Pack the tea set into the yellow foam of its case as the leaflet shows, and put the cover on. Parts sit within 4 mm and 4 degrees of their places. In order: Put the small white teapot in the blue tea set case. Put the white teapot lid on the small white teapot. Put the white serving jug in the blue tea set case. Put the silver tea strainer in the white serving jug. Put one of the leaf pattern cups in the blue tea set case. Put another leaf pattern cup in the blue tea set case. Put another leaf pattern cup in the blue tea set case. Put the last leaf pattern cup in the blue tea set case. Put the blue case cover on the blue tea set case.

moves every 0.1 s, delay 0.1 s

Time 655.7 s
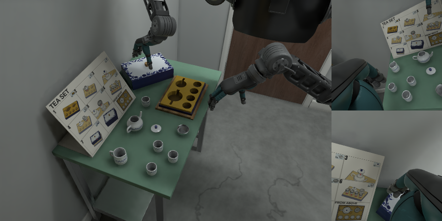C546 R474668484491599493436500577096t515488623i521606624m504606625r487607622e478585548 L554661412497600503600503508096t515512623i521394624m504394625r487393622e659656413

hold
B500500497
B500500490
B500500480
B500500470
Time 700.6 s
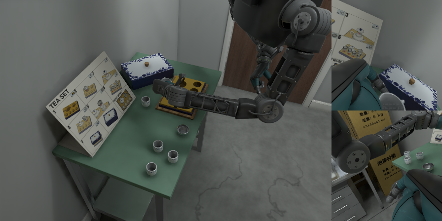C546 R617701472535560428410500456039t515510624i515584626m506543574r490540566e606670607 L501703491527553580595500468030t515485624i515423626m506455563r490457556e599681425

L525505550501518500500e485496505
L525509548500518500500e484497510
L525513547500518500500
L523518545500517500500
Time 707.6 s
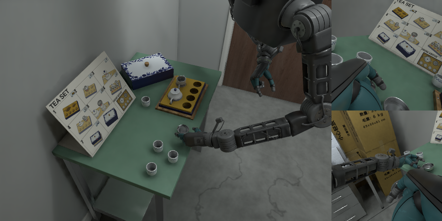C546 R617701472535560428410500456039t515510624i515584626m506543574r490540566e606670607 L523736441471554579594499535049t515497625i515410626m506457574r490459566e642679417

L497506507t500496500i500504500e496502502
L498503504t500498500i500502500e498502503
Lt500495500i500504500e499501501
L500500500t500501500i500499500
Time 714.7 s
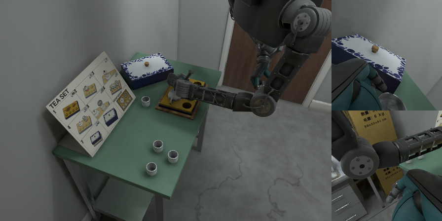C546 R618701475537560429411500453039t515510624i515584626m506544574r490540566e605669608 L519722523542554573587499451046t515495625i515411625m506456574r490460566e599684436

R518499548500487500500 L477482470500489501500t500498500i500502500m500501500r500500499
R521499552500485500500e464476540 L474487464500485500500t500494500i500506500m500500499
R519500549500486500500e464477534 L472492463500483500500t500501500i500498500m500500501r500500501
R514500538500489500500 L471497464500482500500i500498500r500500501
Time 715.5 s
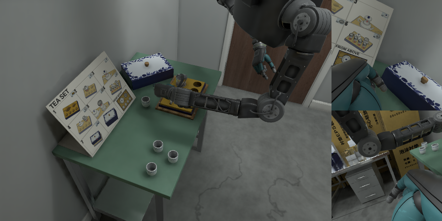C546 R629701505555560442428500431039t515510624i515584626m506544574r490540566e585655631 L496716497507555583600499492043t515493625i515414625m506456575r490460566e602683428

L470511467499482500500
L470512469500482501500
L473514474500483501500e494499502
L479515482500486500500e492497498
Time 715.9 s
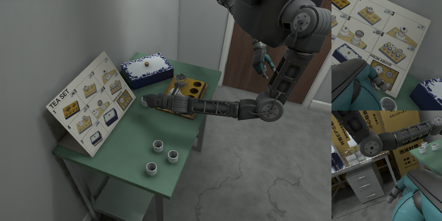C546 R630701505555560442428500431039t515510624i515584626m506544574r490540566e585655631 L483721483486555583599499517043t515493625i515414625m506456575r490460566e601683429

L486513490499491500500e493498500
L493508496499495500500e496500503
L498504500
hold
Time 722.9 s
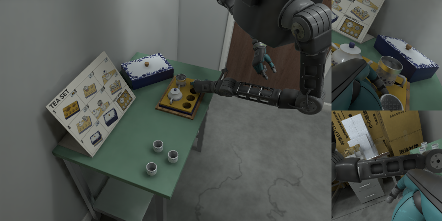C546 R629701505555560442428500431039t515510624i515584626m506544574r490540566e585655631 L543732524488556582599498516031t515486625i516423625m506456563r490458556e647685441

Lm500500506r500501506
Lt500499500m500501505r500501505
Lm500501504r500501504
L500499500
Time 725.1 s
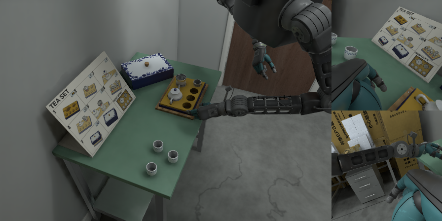C546 R630701505556560442428501431039t515510624i515584626m506544574r490540566e585655631 L534725465452556568581498559042t515493625i515414625m506457574r490460566e663676434

L491500446499485500500
L490501447500485500500e495504508
L489500447500486500500e492506508
L489500446499486500500e489508511
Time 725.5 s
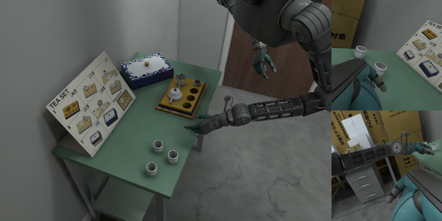C546 R630701505555560442428501431039t515510624i515584626m506544574r490540566e585655631 L530725442439555556567499574042t515493625i515414625m506457574r490460566e663677437

L490500446499485500500e487510513
L490501447500485500500e483511513
L490501449500486500500e481511512
L490501453500487500500e479511511
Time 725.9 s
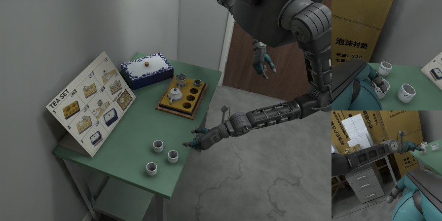C546 R630701505555560442428500431039t515510624i515584626m506544574r490540566e585655631 L525725419429556543551499586042t515493625i515414625m506457574r490460566e658680440

L492501462499490500500e482509508
L494501474500493500500e486506505
L497501486500496500500e493503503
Le497501502
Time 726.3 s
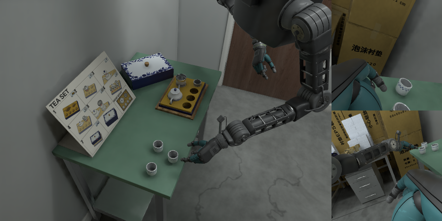C546 R629701505555560442428500431039t515510624i515584626m506544574r490540566e585655631 L522725403423556532538499592042t515493625i515414625m506457574r490460566e651684443

hold
hold
L494505504
L487510507
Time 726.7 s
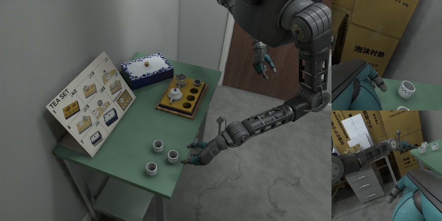C546 R630701505555560442428501431039t515510624i515584626m506544574r490540566e585655631 L521725402423556531537499593042t515493625i515414625m506457574r490460566e650684443

L481514509500500499500
L479515509t500495500i500505500
L481514508
L484512507t500495500i500505500
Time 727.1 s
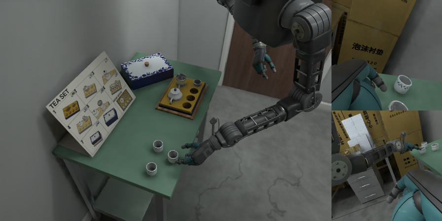C546 R629701505555560442428500431039t515510624i515584626m506544574r490540566e585655631 L515730405423556531537499593041t515492625i516415625m506457574r490460566e643686446

L489509505t500499500i500502500
L492506503t500494500i500507500m500500499r500500499
Lt500499500i500503500m500499500r500500501
L499501501t500492499i500509499m500500498r500500499
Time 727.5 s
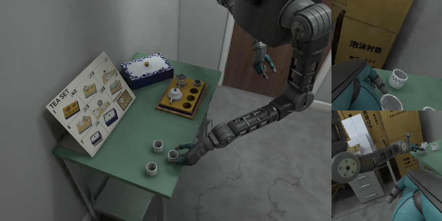C546 R629701505555560442428500431039t515510624i515584626m506544574r490540566e585655631 L510734407423556531537499593033t515487625i516420625m506457574r490460566e637688448

Lt500501500i500497500m500500501r500500501
Lt500490500i500510500
Lt500490500i500506500m500500501
Lt500496499i500504499
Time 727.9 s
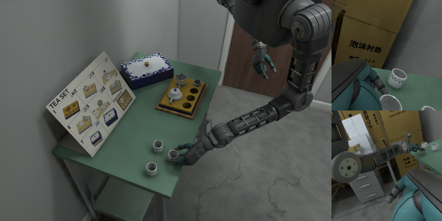C546 R630701505555560442428500431039t515510624i515584626m506544574r490540566e585655631 L509735407424556531537499593027t515482624i515425625m506457574r490460566e636688448

Lt501492498i501509498m500500497r500499498
Lt501486496i502516496r500500497
Lt501484497i502516497m500500497r500500497
Lt501483496i502517496m500500497r500500497
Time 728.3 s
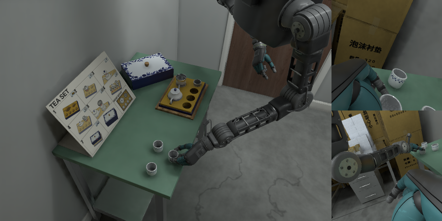C546 R629701505555560442428500431039t515510624i515584626m506544574r490540566e585655631 L509735407424556531537499593023t515480624i515427625m506457572r490459564e637688448

Lt501483497m500500497r500500497
Lm500500497r500500497
Lm500500497r500500497
hold
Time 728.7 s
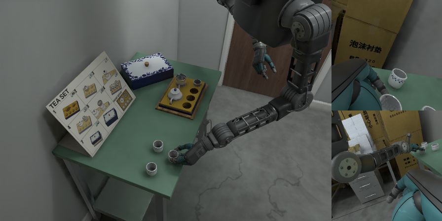C546 R629701505555560442428500431039t515510624i515584626m506544574r490540566e585655631 L509735407424556531537499593023t515480624i516427625m506457569r490460561e637688448

L501497502m500500497r500499497
L502490506500501500500
L505485516500504500500
L508482528500507500500m500499498r500499499
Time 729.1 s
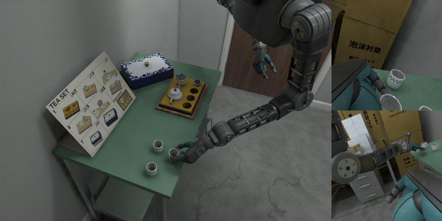C546 R629701505555560442428500431039t515510624i515584626m506544574r490540566e585655631 L510732409424556532538499593023t515480624i516427625m506457565r490459557e637688449

L511483540500511500500
L513485549500513500500
L515488553500514500500
L515490555500515501500
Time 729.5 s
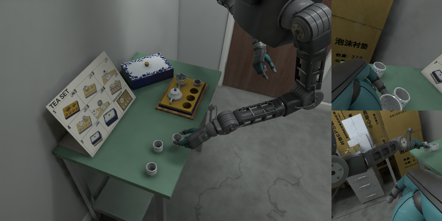C546 R629701505556560442428500431039t515510624i515584626m506544574r490540566e585655631 L515725426430557543551499586023t515480624i516427625m506456563r490458556e646686448

L515492555500515501500e522491485
L515492555500515500500
L515493555500515500500
L515495556501515500500
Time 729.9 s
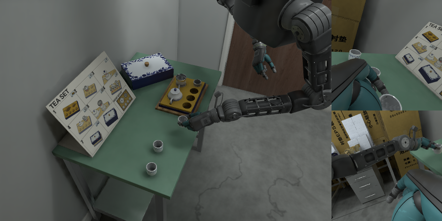C546 R629701505555560442428500431039t515510624i515584626m506544574r490540566e585655631 L521722449440557556568500573023t515480624i516427625m506456563r490458556e655682445

L515497556501515500500
L515496555500515500500
L514497555500515500500
L514498556500514500500
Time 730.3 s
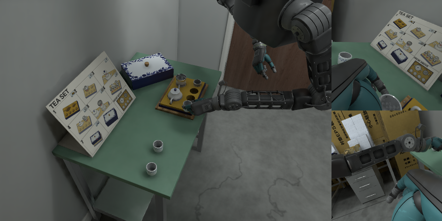C546 R629701505555560442428500431039t515510624i515584626m506544574r490540566e585655631 L528720473452556567581500558023t515480624i516427625m506456563r490458556e659680443

L514500555500514500500
L515500555501514500500
L514502551501514500500
L512503545500512500500
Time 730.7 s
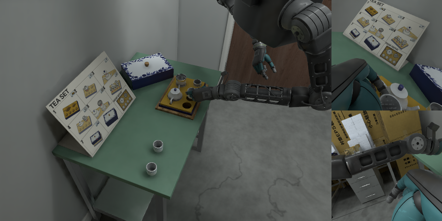C546 R629701505555560442428500431039t515510624i515584626m506544574r490540566e585655631 L534720496466556576591499541023t515480624i516427625m506456563r490458556e658681442

L509504535500509500500
L506506524500506500500
L503506514500504500500
Lt502483496m500499499r500499499
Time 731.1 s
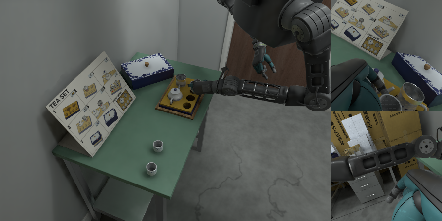C546 R630701505555560442428501431039t515510624i515584626m506544574r490540566e585655631 L538722509475556579595499530023t515480624i516427625m506456563r490458556e655682443

hold
hold
L502505500501500499500
L502509501
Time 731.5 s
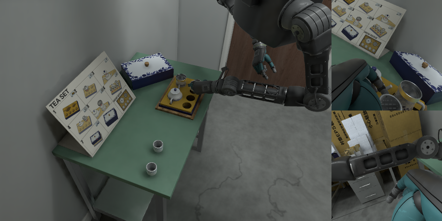C546 R630701505555560442428500431039t515510624i515584626m506544574r490540566e585655631 L538722510476556579596500529024t515480624i516427625m506455562r490457555e654682443

L502513501
L501513500
L500514500
L500514499
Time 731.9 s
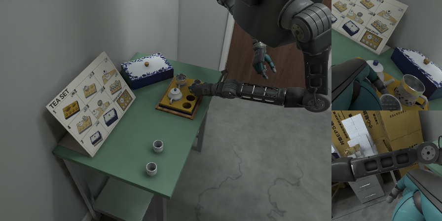C546 R629701505555560442428500431039t515510624i515584626m506544574r490540566e585655631 L539728510477556580596499529024t515480624i516427625m506455562r490457555e653683442

L499511500
L500508500
L500504500
hold
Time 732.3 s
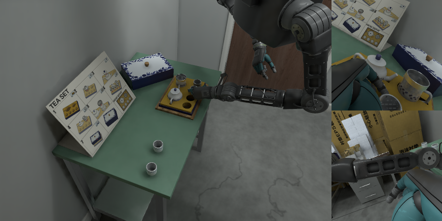C546 R629701505555560442428500431039t515510624i515584626m506544574r490540566e585655631 L538732510477556580596499529024t515480624i516427625m506455562r490457555e652683441

hold
Lt501491499i501509499
Lt499500500i499500500
Lt500502500i500498500
Lt500504500i500496500
Lt499507500i500493500m500501503r500501502
Li500493500m500502507r500502506
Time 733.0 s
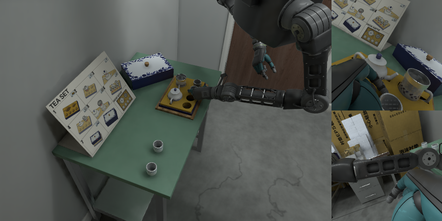C546 R629701505555560442428500431039t515510624i515584626m506544574r490540566e585655631 L539732510477556580596499529029t516483624i516424625m506455562r490457555e652683441

Li500496500m500502507r500502508
Lt500501500i500499500m500501507r500502506
Lm500500505r500501504
L500499500r500500503
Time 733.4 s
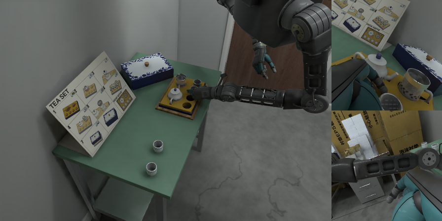C546 R629701505555560442428500431039t515510624i515584626m506544574r490540566e585655631 L538732510477556580596499529035t515488624i515418625m506457571r490460563e652683441

Lm500500502r500500502
Lm500500501
L500500500
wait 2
L499494490
L497488478500499500500t500505500i500495500
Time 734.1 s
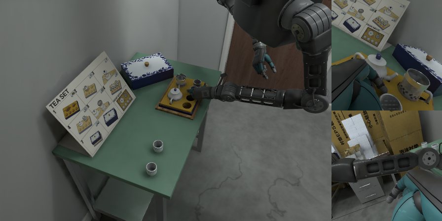C546 R629701505555560442428500431039t515510624i515584626m506544574r490540566e585655631 L538732510477556580596498529035t515488624i515418625m506457574r490460566e652683441

L492486462500495500500
L488489453500491500500
L485492449500489500500
L483493447500488500500
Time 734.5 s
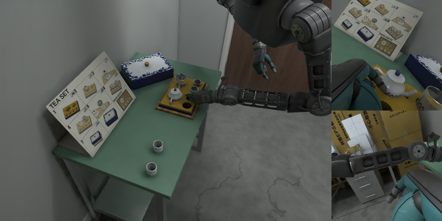C546 R629701505555560442428500431039t515510624i515584626m506544574r490540566e585655631 L535727494470556577593498537042t515492624i515414625m506457574r490460566e654681435

L482495446500487500500
L482497447500487500500
L482498448500486500500
L481499448500486500500
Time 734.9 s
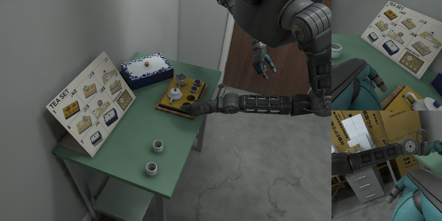C546 R630701505555560442428500431039t515510624i515584626m506544574r490540566e585655631 L527725472457556571585498553042t515492624i515414625m506457574r490460566e655680433

L480499448500487500500e493503502
L480500448500487500500e490504501
L480500447499487501500
L480501448500486500500
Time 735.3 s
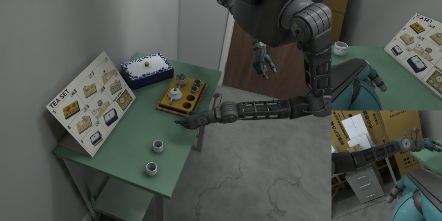C546 R629701505555560442428500431039t515510624i515584626m506544574r490540566e585655631 L519725450445556562574498568042t515492624i515414625m506457574r490460566e653681434

L479500448500486500500
L479501449500487500500
L480502450499487500500
L482502454499488500500
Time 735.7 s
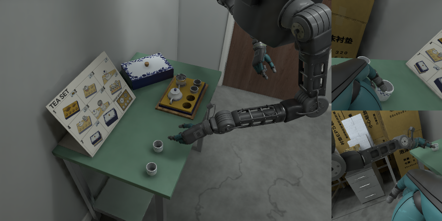C546 R629701505555560442428500431039t515510624i515584626m506544574r490540566e585655631 L510725428434556551560498580042t515492624i515414625m506457574r490460566e646684436

L485501464500491500500
L489501475500494500500
L495500486499496500500
hold
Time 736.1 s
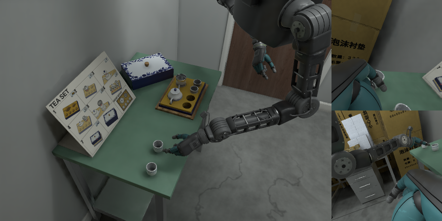C546 R629701505555560442428500431039t515510624i515584626m506544574r490540566e585655631 L504726414429556543550498586042t515492624i515414625m506457574r490460566e638686437

hold
hold
L493505503
L487510507
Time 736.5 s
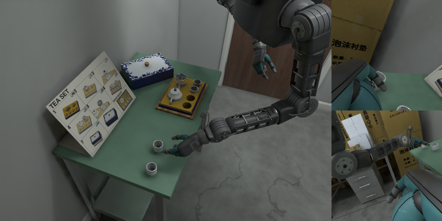C546 R629701505555560442428500431039t515510624i515584626m506544574r490540566e585655631 L504726414428556542550499587042t515492624i515414625m506457574r490460566e637687438

L481514511
L480515512t500494500i500505500
L482513511
L486511509i500505500
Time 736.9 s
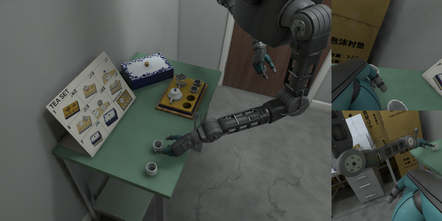C546 R629701505555560442428500431039t515510624i515584626m506544574r490540566e585655631 L497732418428556542550499587038t515490624i515416625m506457574r490460566e630688441

L490508506t500497500i500503500
L493506504t500492499i500508499m500500498r500500498
L496503502t500499500i500503500m500500501r499500500
Li499499500m500500501r500500501
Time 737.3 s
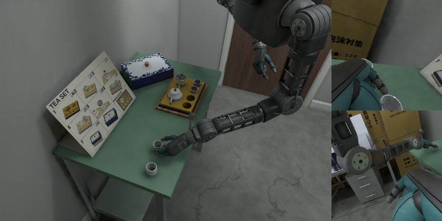C546 R629701505555560442428500431039t515510624i515584626m506544574r490540566e585655631 L493735420428556542550499587028t515483624i515423625m506457573r490460565e625689444

L500500500
Lt500495500i500506500
Lt500488500i500512500
Lt500488500i500512500
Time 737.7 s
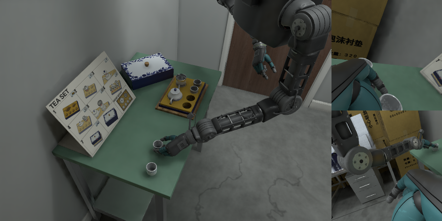C546 R629701505555560442428500431039t515510624i515584626m506544574r490540566e585655631 L493735420428556542550499587027t515482624i515425625m506457574r490460566e624689444

Lt500497499i500503499r500500499
Lt501492498i502509498m500500497r500500497
Lt501485496i502515496
Lt501484497i502516497m500500497r500500497
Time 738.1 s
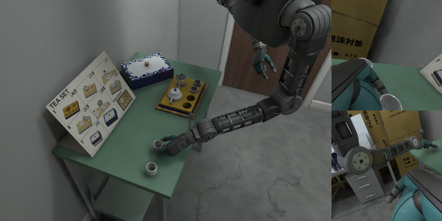C546 R629701505555560442428500431039t515510624i515584626m506544574r490540566e585655631 L493735420428556542550499587024t515480624i515427625m506457573r490460564e624689444

Lt501482496i502518496m500500497r500500497
Lm500500497r500500497
Lm500500497r500500497
Lm500500497r500500497
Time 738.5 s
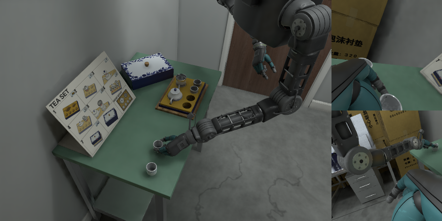C546 R629701505555560442428500431039t515510624i515584626m506544574r490540566e585655631 L493735420428556542550499587023t515480624i515427625m506457568r490460560e624689444

L500499500
L501493503m500500497r500499498
L504487507500501500500
L510483517500504500500
L515482526500507500500m500499498r500499499
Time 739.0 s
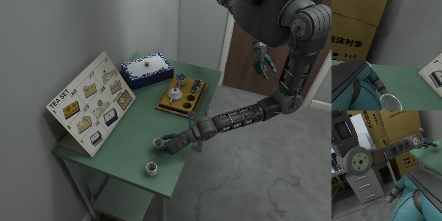C546 R629701505555560442428500431039t515510624i515584626m506544574r490540566e585655631 L493732422428556542550499587023t515479624i515427625m506457565r490459558e626689445

L520483536500510500500
L522485543500511500500e529495493
L524488546500511500500m500499499r500499499
L525490547501511500500
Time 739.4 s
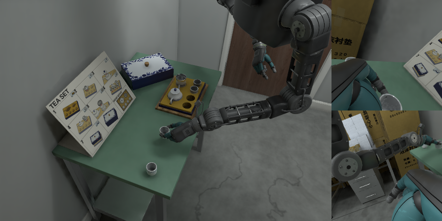C546 R629701505556560442428501431039t515510624i515584626m506544574r490540566e585655631 L501725436434556550560499580023t515479624i515427625m506456563r490458557e636688445

L525492547501512500500
L525493547500512500500
L525494547500512501500
L525495548501512501500
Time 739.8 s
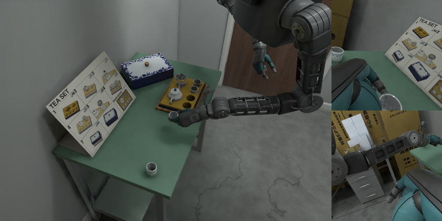C546 R629701505556560442428500431039t515510624i515584626m506544574r490540566e585655631 L511722455443556560572499570023t515479624i515427625m506455563r490457556e646685444

L525497547501512500500
L525498547500511500500
L524499546500511500500
L524500545500511500500
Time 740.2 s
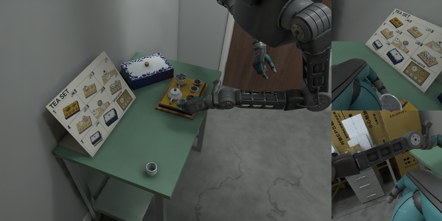C546 R629701505555560442428500431039t515510624i515584626m506544574r490540566e585655631 L522720475453556568582499557023t515479624i515427625m506455563r490457556e653683444

L520501539500510500500
L517504532500508500500
L512506524501506500500
L508507516501504500500
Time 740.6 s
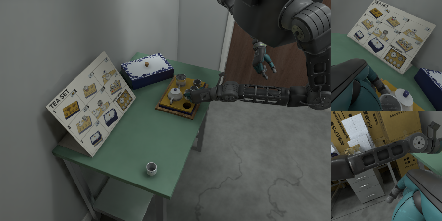C546 R630701505555560442428500431039t515510624i515584626m506544574r490540566e585655631 L531720492462556574589499546023t515479624i515427625m506455563r490457556e657681444

L504505507
hold
L500500500
hold
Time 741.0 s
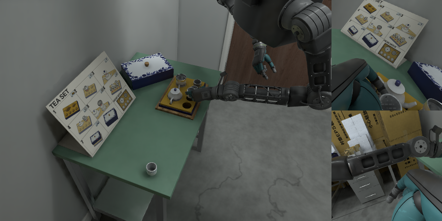C546 R630701505555560442428500431039t515510624i515584626m506544574r490540566e585655631 L533722496465555576590499543023t515479624i515427625m506455563r490457556e657681444

hold
L500504500
L500509501500500499500
L500513501
L500514500
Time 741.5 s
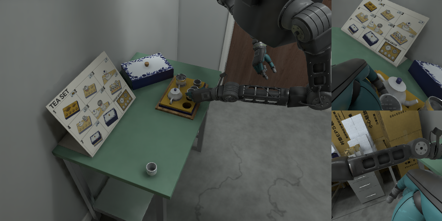C546 R630701505555560442428500431039t515510624i515584626m506544574r490540566e585655631 L533725496466555576590498543023t515479624i515427625m506455563r490457556e657681444

L500514499
L500514499
L500511500t502483497
L500508500
